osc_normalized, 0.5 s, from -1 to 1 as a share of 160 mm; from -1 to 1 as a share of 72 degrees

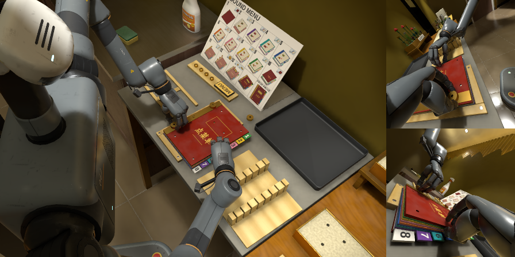R 425 261 41, 7 64 -77, 8 76 64, 12, tips 17 32 124, 25 61 125, 6 61 124, -14 61 121. L 291 390 57, -3 -4 -100, -72 69 0, 16, tips 16 -29 124, 25 -64 125, 6 -60 124, -14 -43 57. Base. Camera 261 -396 1042, 8 61 -79, 99 -13 -1

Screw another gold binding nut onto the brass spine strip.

[0.000, 0.000, 0.000, 0.000, 0.000, 0.000, 0.79, 0.000, 0.000, 0.000, 0.000, 0.000, 0.000, 0.000, 0.000, 0.000, 0.000, 0.000, 0.000, 0.001, 0.000, 0.001, -0.003, 0.005, -0.270, 0.98, 0.005, 0.000, -0.005, 0.000, 0.000, 0.000, 0.000, 0.000, 0.000, 0.000, 0.000, 0.000, 0.000, 0.000, 0.000]
